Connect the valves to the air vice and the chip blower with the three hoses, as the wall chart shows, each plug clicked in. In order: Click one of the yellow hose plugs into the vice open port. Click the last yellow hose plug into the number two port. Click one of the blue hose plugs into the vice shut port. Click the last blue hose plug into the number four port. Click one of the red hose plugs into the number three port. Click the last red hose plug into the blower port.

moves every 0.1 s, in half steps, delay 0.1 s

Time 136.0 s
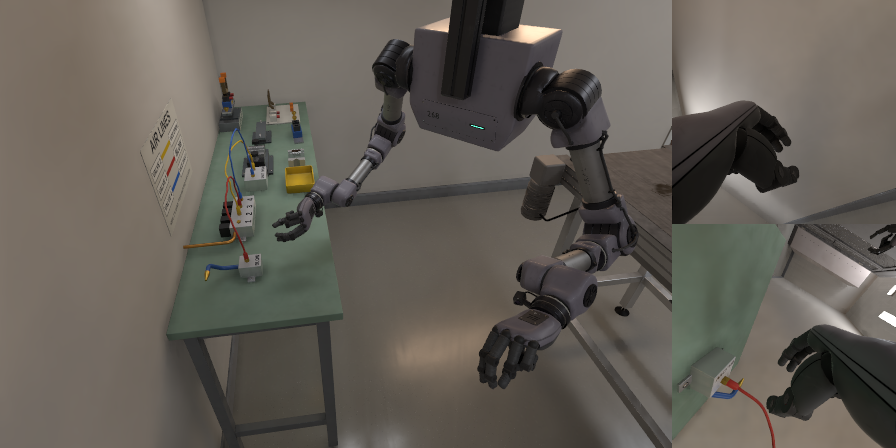C537 R445695496406518471530500405045t515517624i523577626m505577625r489540566l473538559e539654582 L558661345461569440575562523030t515476624i522431625m505431625r489460566l473462560e653658434

hold
hold
hold
hold
hold
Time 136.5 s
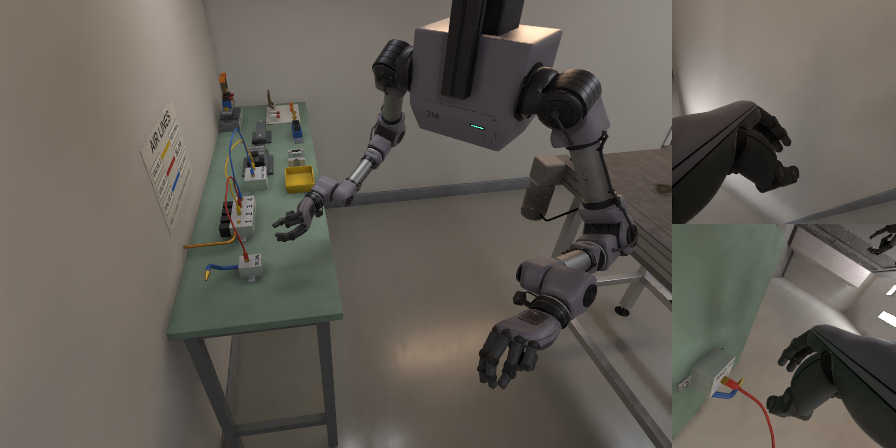C537 R445695496406518470530500405045t515517624i523577626m505577625r489540566l473538559e539654582 L558661345461569440575562523030t515476624i522431625m505431625r489460566l473462560e653658434

hold
hold
hold
hold
hold
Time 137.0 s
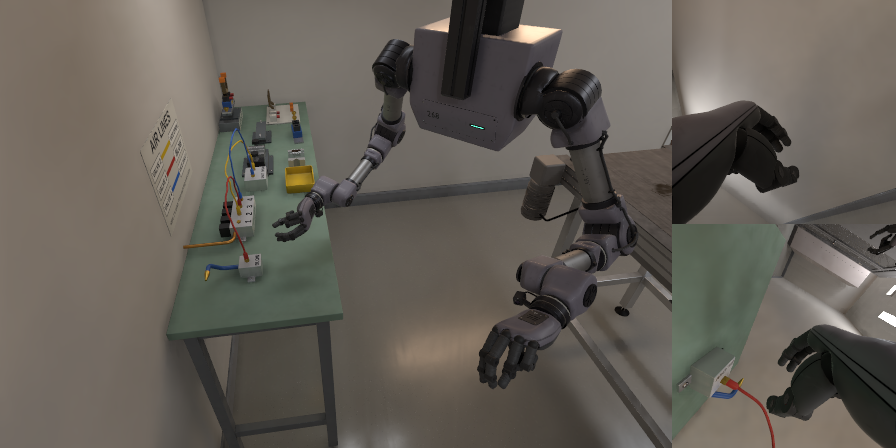C537 R445695496406518470530500405045t515517624i523577626m505577625r489540566l473538559e539654582 L558661345461569440575562523030t515476624i522431625m505431625r489460566l473462560e653658434

done
